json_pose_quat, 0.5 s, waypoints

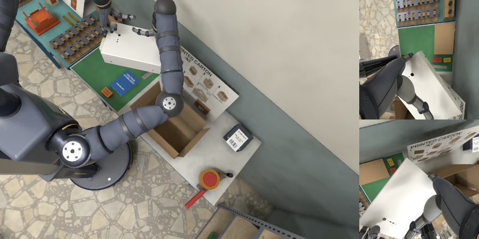R 562 -109 1245, -35 64 -68, 30 -62 -73, 96, tips 15 -36 106, 20 145 95, 1 149 105, -19 143 100, -31 126 82. L 567 17 1244, 35 -63 -70, 32 -62 72, 96, tips 15 36 106, 27 -141 100, 5 -147 107, -14 -141 101, -17 -33 73. Base. Camera 148 -469 1969, 30 6 -95, 58 -81 13
{"right": {"position": [0.562, -0.109, 1.245], "rotation": [0.384, -0.892, -0.213, 0.106], "gripper": 0.096, "thumb": [0.015, -0.036, 0.106], "index": [0.020, 0.145, 0.095], "middle": [0.001, 0.149, 0.105], "ring": [-0.019, 0.143, 0.100], "little": [-0.031, 0.126, 0.082]}, "left": {"position": [0.567, 0.017, 1.244], "rotation": [0.377, 0.894, 0.221, 0.102], "gripper": 0.096, "thumb": [0.015, 0.036, 0.106], "index": [0.027, -0.141, 0.100], "middle": [0.005, -0.147, 0.107], "ring": [-0.014, -0.141, 0.101], "little": [-0.017, -0.033, 0.073]}, "base": [0.000, 0.000, 0.000]}

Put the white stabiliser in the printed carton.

{"right": {"position": [0.549, -0.087, 1.253], "rotation": [0.408, -0.877, -0.232, 0.108], "thumb": [0.016, -0.036, 0.106], "index": [0.026, 0.136, 0.105], "middle": [0.003, 0.130, 0.120], "ring": [-0.016, 0.125, 0.115], "little": [-0.031, 0.125, 0.084]}, "left": {"position": [0.564, -0.005, 1.253], "rotation": [0.407, 0.877, 0.232, 0.107], "index": [0.025, -0.124, 0.114], "middle": [0.000, -0.130, 0.119], "ring": [-0.020, -0.124, 0.114]}, "base": [0.000, 0.000, -0.306]}
